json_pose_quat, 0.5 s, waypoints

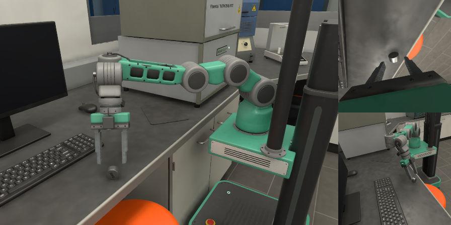R 339 564 826, -20 28 -94, -82 -57 0, 64. Camera -158 1015 1275, 49 -77 -41, -84 -54 0
{"arm": {"position": [0.339, 0.564, 0.826], "rotation": [0.082, -0.873, 0.456, 0.155], "gripper": 0.064}}

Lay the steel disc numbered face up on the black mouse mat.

{"arm": {"position": [0.335, 0.569, 0.782], "rotation": [0.081, -0.873, 0.456, 0.155], "gripper": 0.056}}
